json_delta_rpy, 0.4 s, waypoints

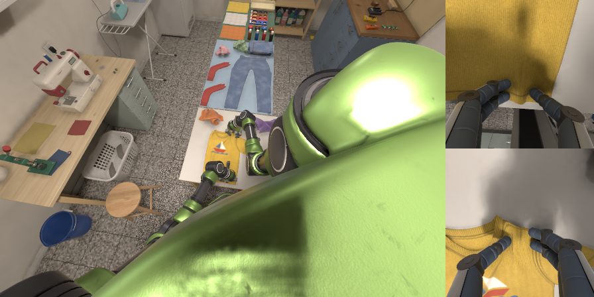R 475 -398 838, 0 0 -100, -68 -73 0, 29, tips 0 -22 146, 12 23 147, -12 24 146. L 232 -175 838, 0 0 -100, -69 -72 0, 30, tips 0 24 145, 12 -23 146, -12 -23 146. Base. Head -34 66. Camera 80 -35 1788, 34 -23 -91, -57 -82 0

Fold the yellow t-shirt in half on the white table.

{"right": {"position": {"x": 4.3, "y": 5.0, "z": -3.1}, "rotation": {"roll": 0.1, "pitch": -0.1, "yaw": 0.0}, "grip": 0.11, "thumb": {"thumb_x": 0.0, "thumb_y": 9.3, "thumb_z": 0.0}, "index": {"index_x": 0.0, "index_y": -7.8, "index_z": 0.0}, "middle": {"middle_x": 0.0, "middle_y": -6.4, "middle_z": 0.4}}, "left": {"position": {"x": 3.9, "y": 6.5, "z": -3.6}, "rotation": {"roll": 0.2, "pitch": 0.0, "yaw": 0.0}, "grip": 0.13, "thumb": {"thumb_x": 0.0, "thumb_y": -7.8, "thumb_z": -0.1}, "index": {"index_x": 0.0, "index_y": 6.6, "index_z": -0.1}, "middle": {"middle_x": 0.0, "middle_y": 5.9, "middle_z": -0.1}}, "base": {"forward": -0.1, "left": 0.1, "turn_left": 0.0}}
